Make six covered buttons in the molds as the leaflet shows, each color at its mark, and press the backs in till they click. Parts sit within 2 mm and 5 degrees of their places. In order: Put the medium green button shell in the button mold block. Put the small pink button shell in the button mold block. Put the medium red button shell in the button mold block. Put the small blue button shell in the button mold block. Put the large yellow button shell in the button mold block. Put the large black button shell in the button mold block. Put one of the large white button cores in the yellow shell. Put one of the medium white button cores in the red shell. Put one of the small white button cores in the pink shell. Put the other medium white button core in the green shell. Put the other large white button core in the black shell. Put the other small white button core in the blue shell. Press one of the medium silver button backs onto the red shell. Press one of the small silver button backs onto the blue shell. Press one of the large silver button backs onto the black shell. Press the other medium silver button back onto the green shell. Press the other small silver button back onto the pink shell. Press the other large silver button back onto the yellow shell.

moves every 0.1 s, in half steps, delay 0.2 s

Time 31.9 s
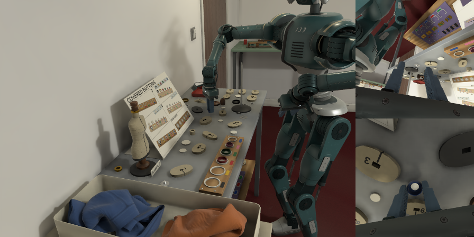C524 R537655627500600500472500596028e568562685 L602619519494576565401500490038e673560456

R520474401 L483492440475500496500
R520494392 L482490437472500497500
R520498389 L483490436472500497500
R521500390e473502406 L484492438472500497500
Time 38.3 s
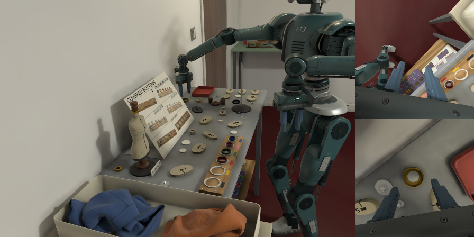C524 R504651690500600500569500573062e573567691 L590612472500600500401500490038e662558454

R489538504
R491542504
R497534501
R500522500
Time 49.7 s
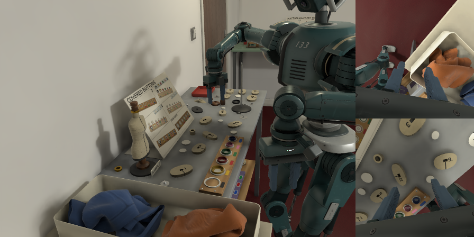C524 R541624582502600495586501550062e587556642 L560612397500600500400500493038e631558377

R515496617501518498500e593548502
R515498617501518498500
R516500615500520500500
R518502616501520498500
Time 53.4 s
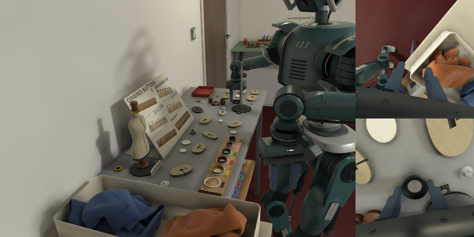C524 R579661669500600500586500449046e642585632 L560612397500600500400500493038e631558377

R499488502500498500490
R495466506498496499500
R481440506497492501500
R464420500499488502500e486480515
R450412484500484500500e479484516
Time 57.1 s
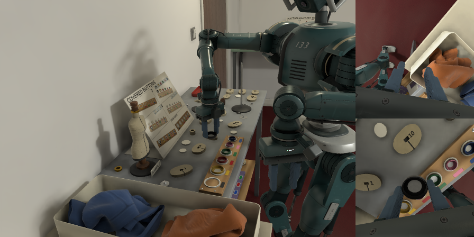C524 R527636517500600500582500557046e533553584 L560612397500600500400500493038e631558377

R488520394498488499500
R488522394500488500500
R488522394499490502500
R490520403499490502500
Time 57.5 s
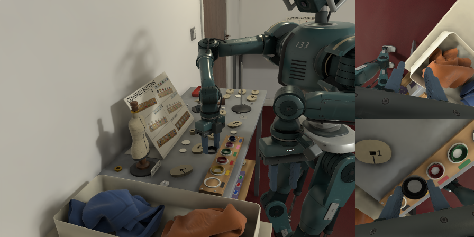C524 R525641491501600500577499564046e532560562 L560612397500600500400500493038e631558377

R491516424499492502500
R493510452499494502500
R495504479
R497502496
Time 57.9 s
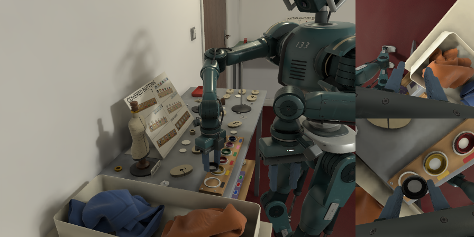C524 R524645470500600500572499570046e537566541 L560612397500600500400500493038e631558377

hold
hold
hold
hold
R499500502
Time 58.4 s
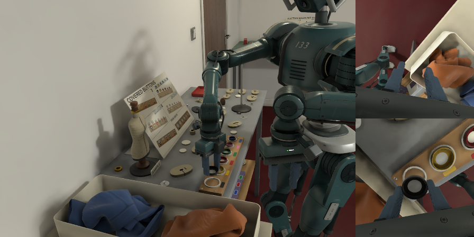C524 R523645468500600500571500570046e538567538 L560612397500600500400500493038e631558377

R497500501
hold
R500500500
hold
R500506500
R501532498
R502556496
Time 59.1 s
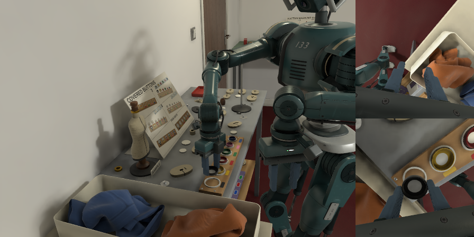C524 R523645468500600500571500570046e538567538 L560612397500600500400500493038e631558377

R501552498
R498532499
R500518500
R500510500500500500511
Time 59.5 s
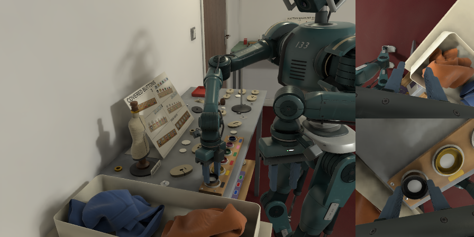C524 R523653467500600500571500570046e540572536 L560612397500600500400500493038e631558377

R500506500
hold
hold
R499496502
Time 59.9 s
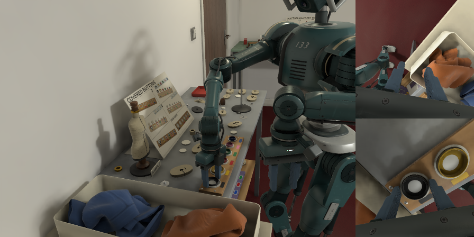C524 R523657467500600500571500570057e540574536 L560612397500600500400500493038e631558377

R502478510500502500500
R504458524
R507446553498504499500e468448564
R509444580499508497500
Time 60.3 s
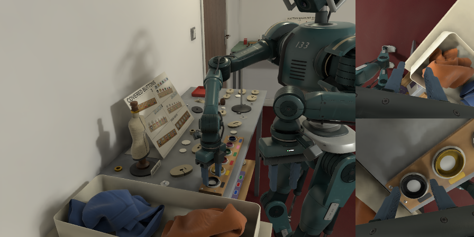C524 R523654469500600500572500570057e539573537 L560612397500600500400500493038e631558377

R511450599499510497500
R513460605498510499500
R513464607498510499500
R513462607499510497500
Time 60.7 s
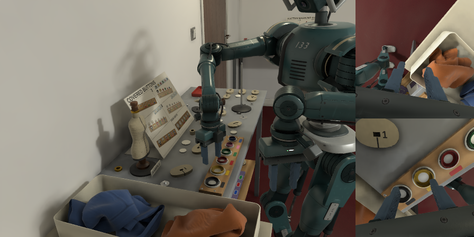C524 R525643486500600499575500566057e533562554 L560612397500600500400500493038e631559377

R513464607501510498500
R514470610501510498500
R514474610499512497500e527472607
R515478613499512497500
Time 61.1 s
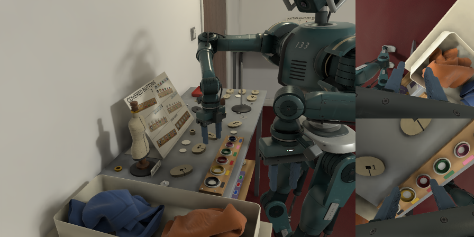C524 R528635509501600498580501560057e532554578 L560612397500600500400500493038e631559377

R515482613501510498500
R515484613501510498500
R515486613501512498500
R516488611500512500500e578496604
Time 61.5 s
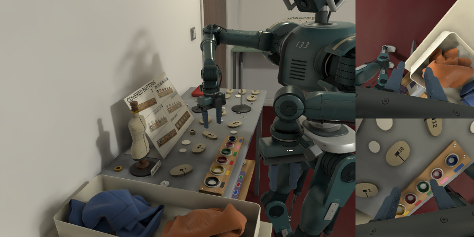C524 R531631532502600496584500554057e540550602 L560612397500600500400500493038e631558377

R518490612500510500500e588500597
R518490612501512498500e596508590
R517492614501512498500e602516578
R517494614501512498500
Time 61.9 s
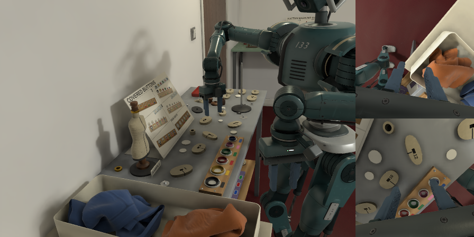C524 R534628553502600495588501547057e556550624 L560612397500600500400500493038e631558377

R518494612501512498500
R517496614503512499500
R517496614502512501500
R517496614500512500500
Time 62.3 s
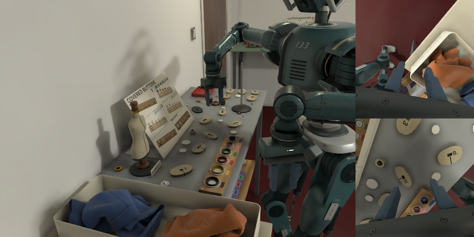C524 R538626580502600495593500538057e580555640 L560612397500600500400500493038e631558377

R517498614501512498500
R519500614503510499500
R519500614503512499500e581534498
R522500614503512499500e572534494
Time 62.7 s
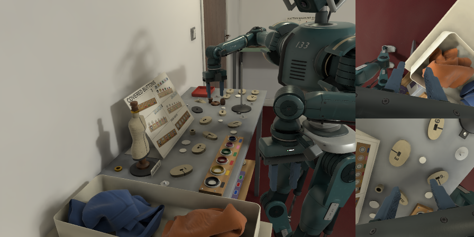C524 R542626604502600494595500530057e604563645 L560612397500600500400500493038e631558377

R524504613501512498500
R527508612501514498500
R530510609502514501500e546516489
R533514608502514501500e541516489
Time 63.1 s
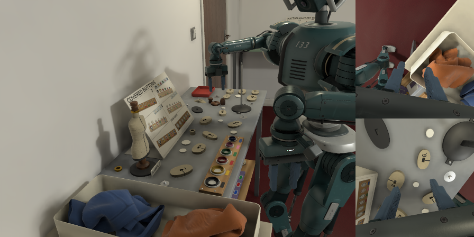C524 R547626628501600494598500522057e619569644 L560612397500600500400500493038e631558377

R539520605503516499500e534512490
R545524603503518499500e531506491
R550528597503518499500e530506490
R555532592503518499500e528510489
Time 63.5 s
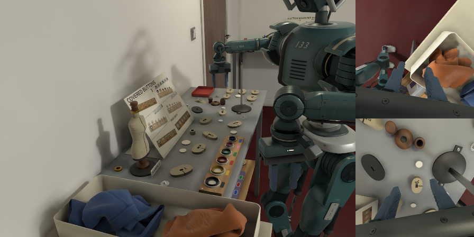C524 R554630650501600495599500510057e628572642 L560612397500600500400500493038e631558377

R556538589504520500500
R560542586504520500500
R564544581503520499500
R568544579502522501500e513514493
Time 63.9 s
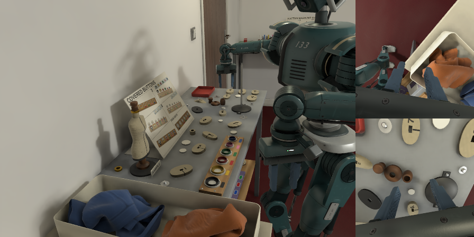C524 R566637670500600497600500496057e634574640 L560612397500600500400500493038e631558377

R571540578504522500500e507518495
R568536574504522500500e502514496
R554536558503518499500e494510499
R536534540503512499500
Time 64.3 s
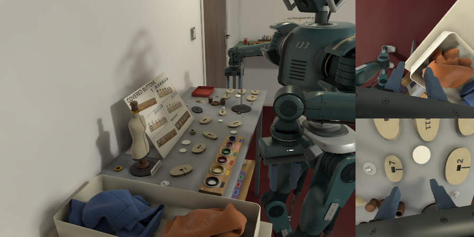C524 R581646687500600498598500481057e636576639 L560612397500600500400500493038e631558377

R517522520
R505508507
hold
hold
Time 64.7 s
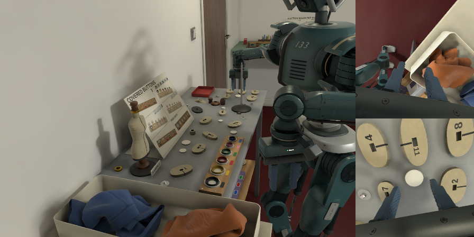C524 R588651695500600500596500474057e635578639 L560612397500600500400500493038e631558377

R499522502
R498544504
R498548504
R499536502
R500520500
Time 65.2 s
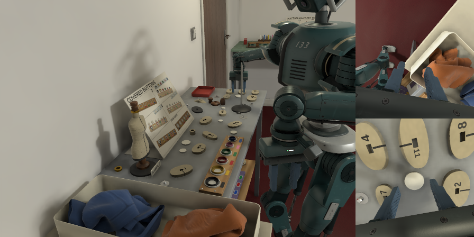C524 R588656695500600500596500474057e633579639 L560612397500600500400500493038e631558377

R498510499
hold
hold
R500500500499500502460
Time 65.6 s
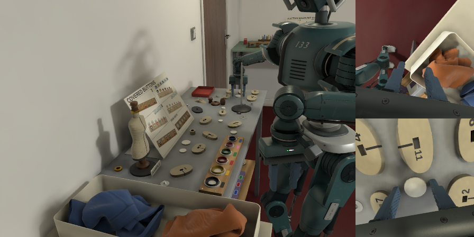C524 R588661695500600500596500474057e631581639 L560612397500600500400500493038e631558377

R500500500500500500460
R500500500500500500460
R500500500500500500460
R502500501500500500490
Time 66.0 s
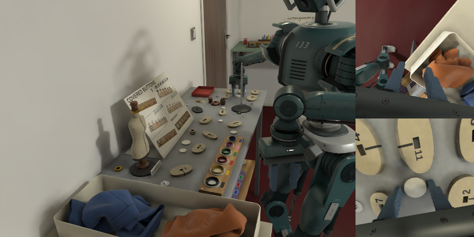C524 R587661695500600500596500474045e631581639 L560612397500600500400500493038e631558377

R500500500500500500490
R500496500500500500490
R496478496500498500500e510496498
R492454489500496500500e520488496
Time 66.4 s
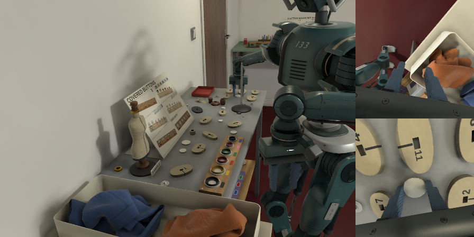C524 R588661695500600500596500474041e631581639 L560612397500600500400500493038e631558377

R477434471500490500500e525476499
R461424454500484500500e525472499
R449426441500482500500e518476500
R445432435498484499500e508480502
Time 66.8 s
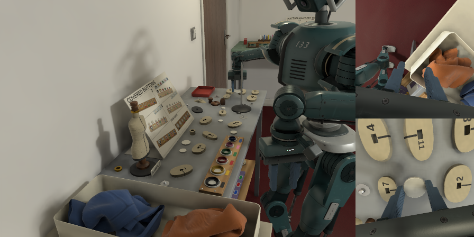C524 R584651691500600500598500479041e634578638 L560612397500600500400500493038e631558377

R442440428498484499500e501486503
R437448424498482499500e493488505
R437458420500482500500e487490507
R437466415499482502500e480496508
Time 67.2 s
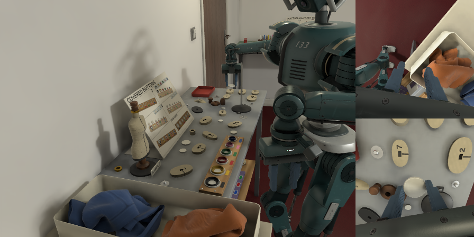C524 R572637676500600500600500491041e637574639 L560612397500600500400500493038e631558377

R443472409497482501500e478494509
R446478406498482499500e472492511
R452484404500482500500e468492511
R453486401500480500500e468494511
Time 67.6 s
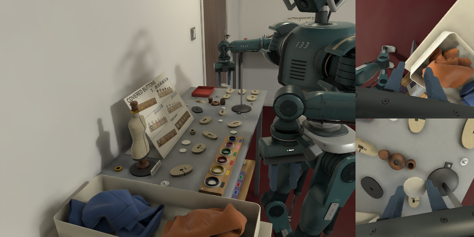C524 R559630658500600499600500505041e634572640 L560612397500600500400500493038e631558377

R460490397499480502500e462494510
R462494396497480501500e461486512
R468498394498482499500e452486512
R470502394500482500500
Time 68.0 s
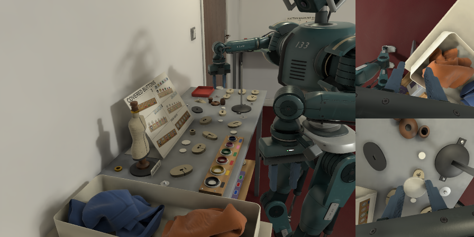C524 R550627636500600500598500519041e627570643 L560612397500600500400500493038e631558377

R473504393499480502500
R476504392498480499500
R478506393498482499500
R478508391499482502500
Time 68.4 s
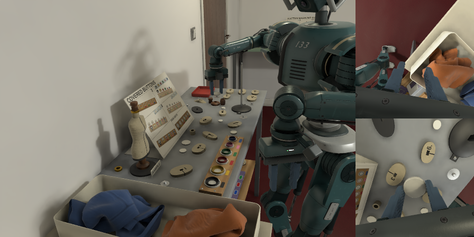C524 R544628613500600500594500533041e615566645 L560612397500600500400500493038e631558377

R481510390499482502500
R483510391499484502500
R483512391498484499500e385466465
R486512390498484499500e381468452
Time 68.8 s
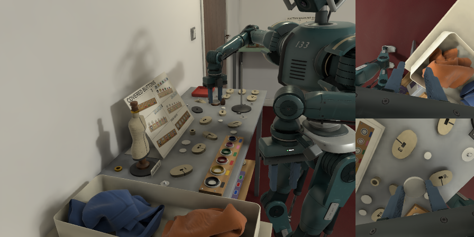C524 R540630590500600500589500545041e594560644 L560612397500600500400500493038e631558377

R486512390499484502500e383470439
R487514391499484502500e391482432
R487514391497486501500e398492422
R487516391498486499500e403494412
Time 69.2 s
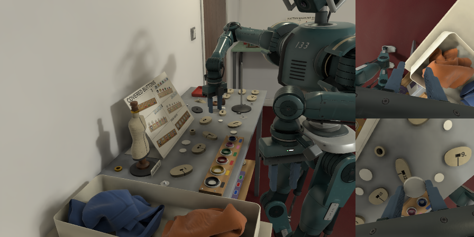C524 R538632570500600500584499554041e569553634 L560612397500600500400500493038e631559377

R487514391500486500500e412498407
R487514391499486502500e425510400
R487516391499488502500e436512401
R487516391498488499500e445514399
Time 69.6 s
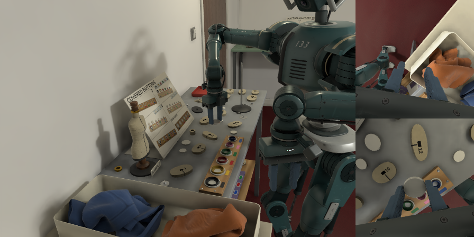C524 R535635546501600500578499562041e548551615 L560612397500600500400500493038e631558377

R487514391498488499500e454512394
R489516392500488500500
R489516392499488502500
R489518392499488502500
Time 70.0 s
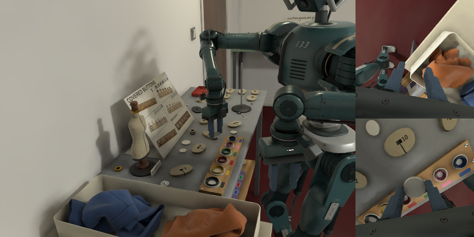C524 R533639523501600500572499569041e536554593 L560612397500600500400500493038e631558377

R489518392499488502500
R490516394500488500500
R490514412498490499500
R492510436497492501500
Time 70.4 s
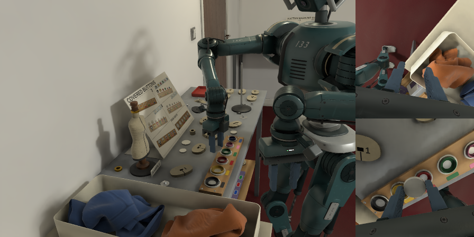C524 R531643497500600501565499576041e532559570 L560612397500600500400500493038e631558377

R496506467
hold
R497500501500500500500
hold
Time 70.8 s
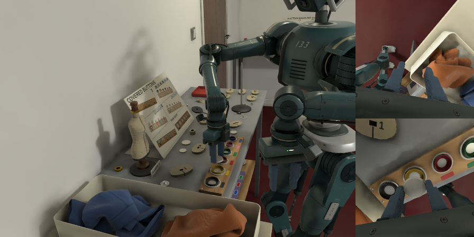C524 R530645485500600500561500579041e533563556 L560612397500600500400500493038e631558377

hold
R500528500
R501550498
R503548499
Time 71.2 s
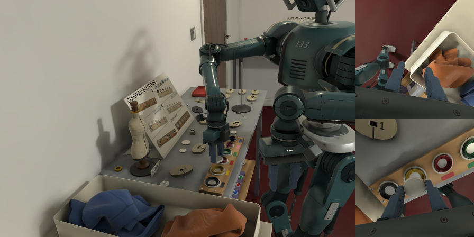C524 R530645485500600500561500579041e533563556 L560612397500600500400500493038e631558377

R500530500
R500518500
R500510500500500500511
hold
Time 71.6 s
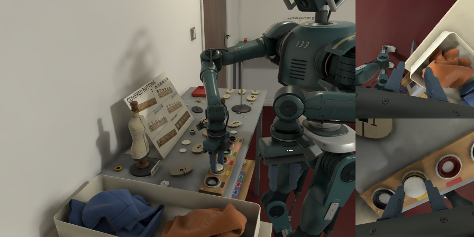C524 R530654485500600500561500579041e533569555 L560612397500600500400500493038e631558377

R500502500
hold
R500496500
R499478502
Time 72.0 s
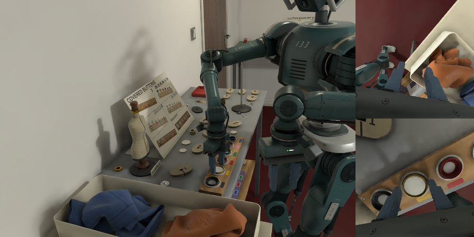C524 R530655485500600500561500579052e534569555 L560612397500600500400500493038e631558377

R494458508
R477452533
R460458563500500500495
R448476581
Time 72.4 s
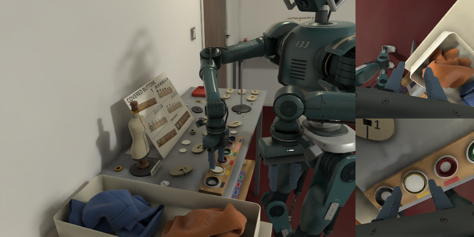C524 R529649486500600500561500579052e533567556 L560612397500600500400500493038e631558377

R443492588
R442498589
R442500589e505488565
R442500589
